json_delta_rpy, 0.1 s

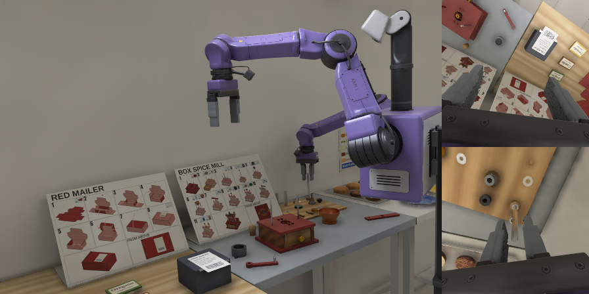R 558 -392 117, 0 0 -100, 99 12 0, 26. L 467 356 466, 0 0 -100, 0 100 0, 94. Base. Camera -265 1341 568, 60 -79 -15, -80 -60 -7

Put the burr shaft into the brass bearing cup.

{"right": {"position": {"x": 0.1, "y": -0.1, "z": -0.3}, "grip": 0.00}}
